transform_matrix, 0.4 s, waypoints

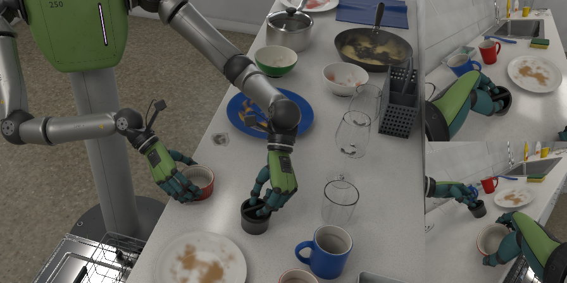R 557 236 41, 10 76 -64, 99 -13 0, 86, tips 15 -4 124, 21 97 125, 4 97 125, -12 97 122, -28 98 106. L 702 352 66, 7 -49 -87, -99 -15 1, 9, tips 15 -30 124, 15 -64 125, 6 -44 74, -10 -40 67, -21 -39 60. Camera 1338 85 859, -73 18 -66, 24 97 1
right matrix: 0.079 0.992 0.100 0.557 0.636 -0.127 0.761 0.236 0.768 0.003 -0.640 0.041; gripper: 0.086; thumb: 0.015 -0.004 0.124; index: 0.021 0.097 0.125; middle: 0.004 0.097 0.125; ring: -0.012 0.097 0.122; little: -0.028 0.098 0.106
left matrix: 0.136 -0.988 0.067 0.702 -0.858 -0.151 -0.491 0.352 0.495 0.009 -0.869 0.066; gripper: 0.009; thumb: 0.015 -0.030 0.124; index: 0.015 -0.064 0.125; middle: 0.006 -0.044 0.074; ring: -0.010 -0.040 0.067; little: -0.021 -0.039 0.060

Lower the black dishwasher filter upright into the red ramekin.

right matrix: 0.079 0.992 0.100 0.557 0.635 -0.128 0.762 0.236 0.768 0.003 -0.640 0.042; gripper: 0.076; thumb: 0.015 0.007 0.125; index: 0.021 0.093 0.126; middle: 0.004 0.095 0.125; ring: -0.012 0.092 0.122; little: -0.028 0.093 0.108
left gripper: 0.002; thumb: 0.015 -0.035 0.124; index: 0.015 -0.060 0.125; middle: 0.006 -0.044 0.075; little: -0.020 -0.039 0.060
